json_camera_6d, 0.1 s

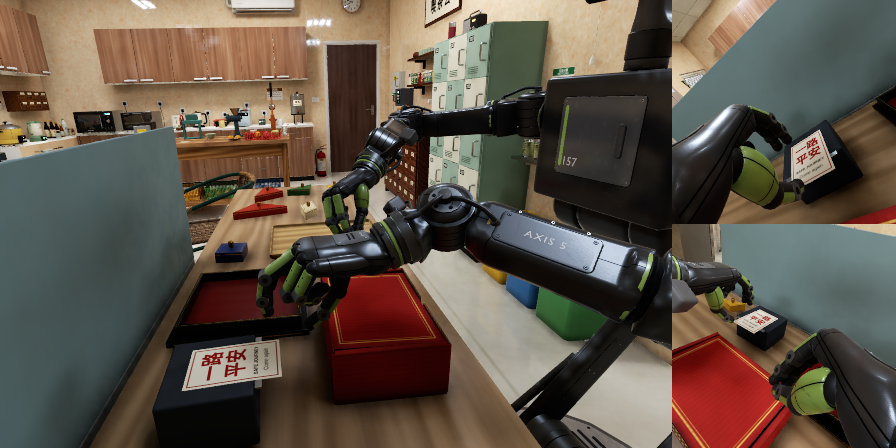R 26 23 675, 7 97 -22, -87 -5 -49, 0, tips 15 41 124, 24 50 125, 6 50 125, -10 41 61, -21 40 54. L -56 109 475, -49 85 18, 85 43 30, 44, tips 15 -17 124, 23 -76 125, 6 -76 125, -10 -40 66, -22 -39 59. Base. Camera 1187, -3 -95 -31
{"right": {"position": [0.026, 0.023, 0.675], "rotation": [0.489, -0.224, -0.843, -0.870, -0.049, -0.491], "gripper": 0.000, "thumb": [0.015, 0.041, 0.124], "index": [0.024, 0.050, 0.125], "middle": [0.006, 0.050, 0.125], "ring": [-0.010, 0.041, 0.061], "little": [-0.021, 0.040, 0.054]}, "left": {"position": [-0.056, 0.109, 0.475], "rotation": [-0.179, -0.304, 0.936, 0.853, 0.426, 0.301], "gripper": 0.044, "thumb": [0.015, -0.017, 0.124], "index": [0.023, -0.076, 0.125], "middle": [0.006, -0.076, 0.125], "ring": [-0.010, -0.040, 0.066], "little": [-0.022, -0.039, 0.059]}, "base": [0.000, 0.000, 0.000]}

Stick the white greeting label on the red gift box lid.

{"right": {"position": [0.026, 0.023, 0.675], "rotation": [0.489, -0.225, -0.843, -0.870, -0.049, -0.491], "gripper": 0.000, "thumb": [0.015, 0.044, 0.123], "index": [0.024, 0.048, 0.124], "middle": [0.006, 0.048, 0.124], "ring": [-0.010, 0.041, 0.061], "little": [-0.020, 0.040, 0.055]}, "left": {"position": [-0.069, 0.138, 0.481], "rotation": [-0.178, -0.304, 0.936, 0.852, 0.429, 0.302], "gripper": 0.039, "thumb": [0.015, -0.019, 0.124], "index": [0.023, -0.072, 0.125], "middle": [0.006, -0.072, 0.125], "ring": [-0.010, -0.041, 0.067], "little": [-0.021, -0.039, 0.059]}, "base": [0.000, 0.000, 0.000]}
